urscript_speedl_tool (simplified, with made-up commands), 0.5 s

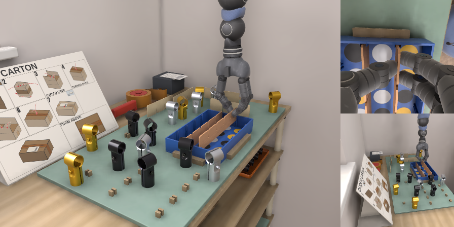R 207 381 967, 7 100 -4, 82 -8 -56, 0, tips 0 -9 176, 15 10 178, -15 10 177. Base. Camera 470, 0 38 93, 100 1 0

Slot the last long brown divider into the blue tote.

speedl(in_tool([0.000, 0.000, 0.025, 0.00, 0.00, 0.00]), a=5)
rq_move(255)
set_thumb([0.000, 0.000, 0.000])
set_index([0.000, 0.000, 0.000])
set_middle([0.000, 0.000, 0.000])
set_base([0.000, 0.000, 0.000])
